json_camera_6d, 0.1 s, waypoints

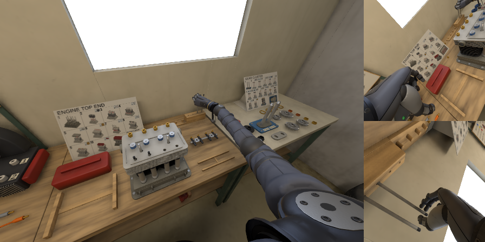R 124 -172 888, 1 -62 78, -100 -1 1, 16, tips 15 31 124, 24 62 125, 6 62 125, -10 40 66, -21 39 60. L -506 117 293, 0 78 62, -3 62 -78, 43, tips 15 -7 125, 15 -87 126, 6 -43 74, -10 -40 66, -21 -39 60. Base. Head -23 39. Camera 626, 0 -78 -63
{"right": {"position": [0.124, -0.172, 0.888], "rotation": [-0.004, 0.781, 0.625, -1.000, -0.012, 0.009], "gripper": 0.016, "thumb": [0.015, 0.031, 0.124], "index": [0.024, 0.062, 0.125], "middle": [0.006, 0.062, 0.125], "ring": [-0.010, 0.040, 0.066], "little": [-0.021, 0.039, 0.060]}, "left": {"position": [-0.506, 0.117, 0.293], "rotation": [1.000, 0.016, -0.025, -0.029, 0.621, -0.783], "gripper": 0.043, "thumb": [0.015, -0.007, 0.125], "index": [0.015, -0.087, 0.126], "middle": [0.006, -0.043, 0.074], "ring": [-0.010, -0.040, 0.066], "little": [-0.021, -0.039, 0.060]}, "base": [0.000, 0.000, 0.000], "head": [-0.404, 0.678]}

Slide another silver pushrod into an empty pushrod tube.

{"right": {"position": [0.125, -0.172, 0.888], "rotation": [-0.004, 0.781, 0.624, -1.000, -0.008, 0.003], "gripper": 0.011, "thumb": [0.015, 0.033, 0.124], "index": [0.024, 0.059, 0.125], "middle": [0.006, 0.058, 0.125], "ring": [-0.010, 0.041, 0.066], "little": [-0.022, 0.039, 0.059]}, "left": {"position": [-0.506, 0.117, 0.292], "rotation": [1.000, 0.011, -0.025, -0.027, 0.623, -0.782], "gripper": 0.042, "thumb": [0.015, -0.007, 0.125], "index": [0.015, -0.087, 0.126], "middle": [0.006, -0.043, 0.074], "ring": [-0.010, -0.039, 0.065], "little": [-0.021, -0.039, 0.060]}, "base": [0.000, 0.000, -0.001], "head": [-0.401, 0.679]}
